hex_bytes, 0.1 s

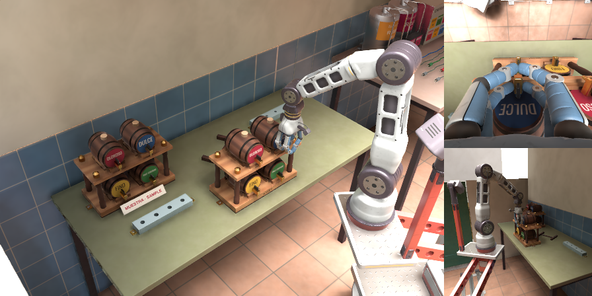R 262 1102 1369, 1 100 -1, -77 0 -64, 0, tips 19 -6 146, 18 7 146, -18 14 146, -18 -14 146. Base. Camera 1329, 0 63 78, 100 0 0

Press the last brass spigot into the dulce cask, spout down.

800800800800800800FFF800800800800800800800800800800800800800800800
